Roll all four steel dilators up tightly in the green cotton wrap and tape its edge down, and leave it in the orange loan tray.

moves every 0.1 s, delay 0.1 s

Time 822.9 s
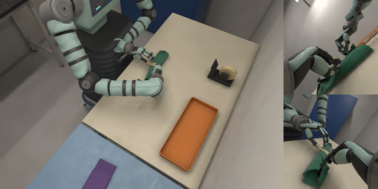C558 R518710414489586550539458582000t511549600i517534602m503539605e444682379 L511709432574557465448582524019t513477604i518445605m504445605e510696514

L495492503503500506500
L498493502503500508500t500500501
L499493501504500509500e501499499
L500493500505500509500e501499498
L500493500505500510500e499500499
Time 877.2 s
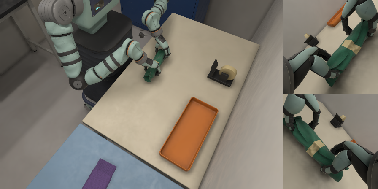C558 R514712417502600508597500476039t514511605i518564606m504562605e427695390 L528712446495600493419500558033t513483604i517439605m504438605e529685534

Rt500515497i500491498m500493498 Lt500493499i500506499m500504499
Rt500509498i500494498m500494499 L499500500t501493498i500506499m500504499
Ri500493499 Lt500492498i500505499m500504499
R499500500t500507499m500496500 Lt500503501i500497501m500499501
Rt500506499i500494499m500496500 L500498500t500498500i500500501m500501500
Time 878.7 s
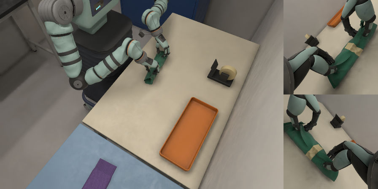C558 R514711417502600508597500477017t513522604i518553605m503551605e427695389 L528711446495600493419500558012t513472604i517449605m504446605e529685534

L499500501i500499500
Lt499504501i500495502m500503499
Lt499514503i499483503m500512490
L499498500t499525502i497474502m501517475
Lt500529500i496469498m502515463
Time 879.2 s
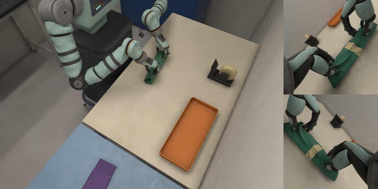C558 R514711417502600508597500477017t513522605i518553605m503550605e427695389 L528711446495600493419500558026t512484606i517434608m504457595e529685534

Lt500526497i496477496m501505470
Lt501517497m501501482
hold
Lm500500497
hold
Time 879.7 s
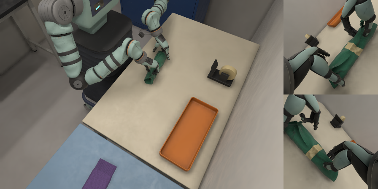C558 R514711417502600508597500477017t513522605i518553605m503550605e427695389 L528711446495600493419500558060t513510603i513411604m505464563e529685534

hold
R499500500i500499500
Rt500499500i500503501m500497498
Rt499489502i499515503m501489489
Rt499479501i497526501m501485473
Rt500475499i497529498m501488465
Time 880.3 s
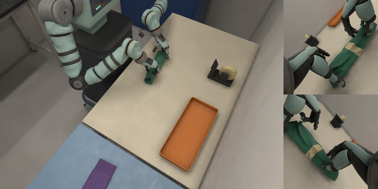C558 R514712417502600508597500477024t513516606i517561607m504544600e427695389 L528711446495600493419500558061t513510603i513411604m505463563e529685534

Rt500477497i496521496m501495470
Ri497513497m501500483
hold
Ri499503499m500501496
hold
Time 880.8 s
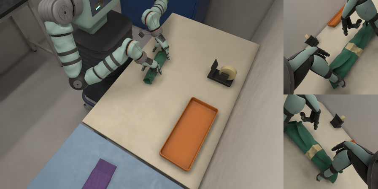C558 R514712417502600508597500477059t513490603i513589604m505536564e427695389 L527711446495600493419500558061t513510603i513411604m505463563e529685534

hold
R500494501 L499495501
R500489501 L499490501
R499488501 L499488501e504496497
R499489501 L499489500
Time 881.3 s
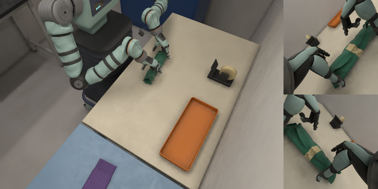C558 R514709417502600508597500477059t513490603i513586605m505537562e428694389 L527709446495600493419500558061t513510603i513411604m505463563e529684533

R499492501 L499492500
hold
R500498500
hold
hold
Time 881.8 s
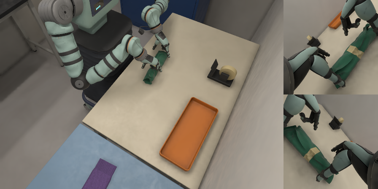C558 R514707417502600508597500477059t513490603i513585605m505537562e430694390 L527707446495600493419500558061t513510603i513411604m505463563e530684532

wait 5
Li501500500m500500508
Li503500500m499494524
Li505500500m498471539
Lm499454534
Lm499457520
hold
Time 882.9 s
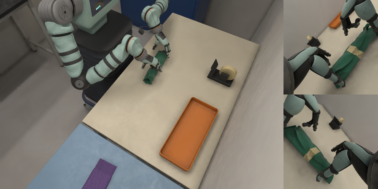C558 R514707417502600508597500477059t513490603i513585605m505537562e430694390 L527707446495600493419500558070t513511603i517414605m503442600e530684532

Lm500486500
Lm500492499
hold
hold
hold
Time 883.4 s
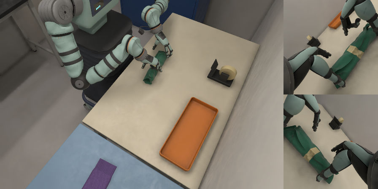C558 R514707417502600508597500477059t513490603i513585605m505537562e430694390 L527707446495600493419500558081t513510603i518415605m503411605e530684532

hold
Ri501504499m500500508
Ri503504499m499508525
Ri505503499m498532540
Rm499545535
Rm499542519
Ri501501500m500525504
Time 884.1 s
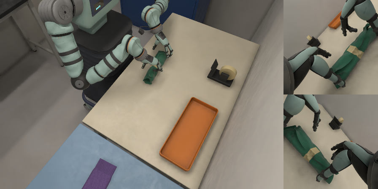C558 R514707417502600508597500477072t513490603i517588604m503560601e430694390 L527707446495600493419500558081t513510603i518415605m503410605e530684532

Rm500514499
Rm500508499
Rm500505500
hold
hold
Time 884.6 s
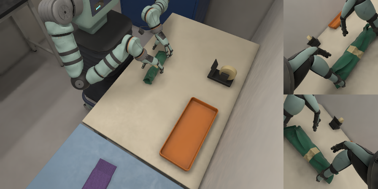C558 R514707417502600508597500477081t513490603i518589604m503589605e430694390 L527707446495600493419500558081t513510603i518415605m503410605e530684532

R499507501t500507501i500495501m500495500 L500507500t500496501i500503500m500506500
R498515500 L500515500i500503500
R498516500i500495501m500495500 L499516501t500494501m500506500
R499515500m500499500 L499515501t500495500m500504500
R499513500t500506501i500496501m500498500 L499513500i500497498
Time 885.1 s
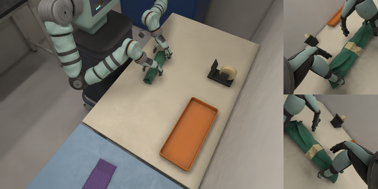C558 R514714417502600508597500477075t513497604i518584605m503585605e426695390 L528714446495600493419500558073t513504604i517421607m503417605e528685534

R499512501t500501500i500498500m500498500 L499511500i500495498
R499509501t500504500i500498500 L499509501t500495501i500496499m500502500
R499506500t500498500m500498500 L500506501500499500500t499500500i501495498m500500501
hold
Rt500497500 Lm500500501
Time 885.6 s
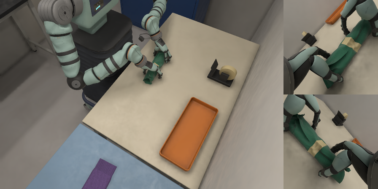C558 R514718417503600508597499477071t513499605i518581606m503583605e425695390 L527718446496600492418501558069t513501605i517420607m504418605e527686535

L500502500i500496498
Rm500497501 Lt500501500
Rt500502500i500498500m500496501 Lt500496500m500503500
Rt500508500i500493500m500491501 Lt500490500i500502498m500508500
Rt500511500i500489500m500487501 Lt500487500i500505498m500513500
R499501501t500511500i500489500 Lt500487500i500506499
Rt500510500i500490500m500488500 Lt500487500i500508499m500513501
